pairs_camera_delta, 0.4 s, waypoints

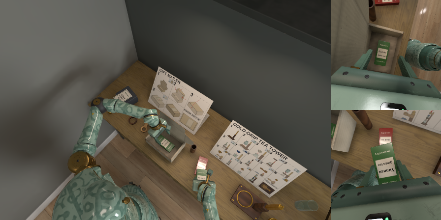R 202 393 1097, 8 4 100, 99 10 -8, 57. L -10 165 1171, 33 64 70, -64 69 -33, 73. Base. Camera 1280, -3 -45 -89

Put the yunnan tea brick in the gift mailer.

R: position x=-88 y=-54 z=-11 rotation rx=-1.1 ry=-12.5 rz=-25.2 grip=-10 | L: position x=+0 y=+0 z=+0 rotation rx=+0.1 ry=+0.0 rz=+0.0 | base forward=+0 left=+0 turn_left=+0.0
